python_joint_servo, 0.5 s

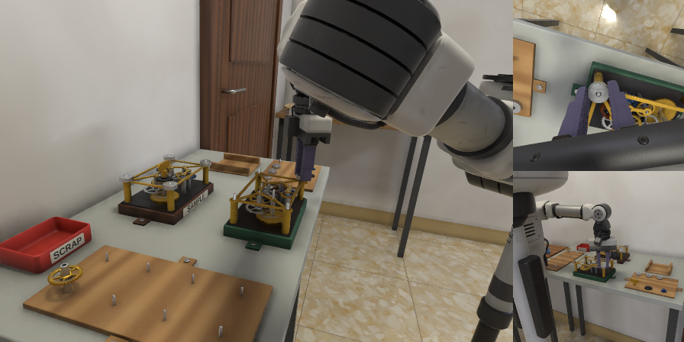R joints -52 108 75 134 67 88 -113, 545 -107 83, 0 0 -100, -49 87 0, 24. Torso joints 525. Base. Camera 470 513 294, 25 -91 -33, -96 -29 6
arm.servo_j([-0.910, 1.888, 1.308, 2.341, 1.163, 1.534, -1.972])
arm.gripper.move(0.024)
torso.move(0.525)
base.move(0.000, 0.000, 0.000)

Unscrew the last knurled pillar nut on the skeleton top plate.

arm.servo_j([-0.918, 1.916, 1.316, 2.343, 1.157, 1.504, -2.686])
arm.gripper.move(0.039)
